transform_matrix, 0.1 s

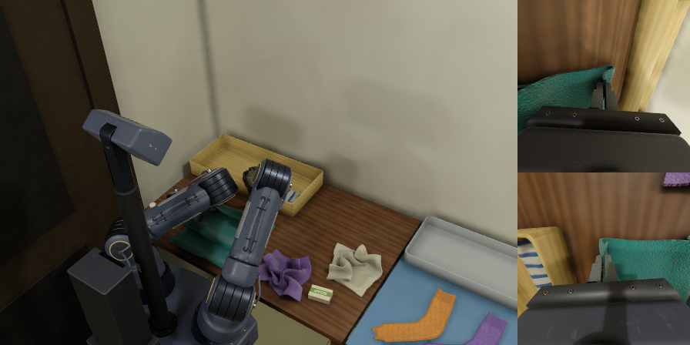R 519 8 36, 18 0 -98, -98 0 -18, 4. L 477 219 28, 76 0 -65, 65 0 76, 3. Base. Camera -607 -828 1376, 62 47 -63, 57 -82 -5
right matrix: -0.004 -0.984 0.177 0.519 -1.000 0.003 -0.002 0.008 0.001 -0.177 -0.984 0.036; gripper: 0.004
left matrix: 0.001 0.653 0.757 0.477 1.000 0.001 -0.002 0.219 -0.002 0.757 -0.653 0.028; gripper: 0.003
base: 0.000 0.000 0.000

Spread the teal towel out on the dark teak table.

right matrix: -0.003 -0.985 0.174 0.519 -1.000 0.003 -0.002 0.008 0.002 -0.174 -0.985 0.036; gripper: 0.002
left matrix: 0.001 0.660 0.751 0.469 1.000 0.001 -0.002 0.219 -0.002 0.751 -0.660 0.034; gripper: 0.020
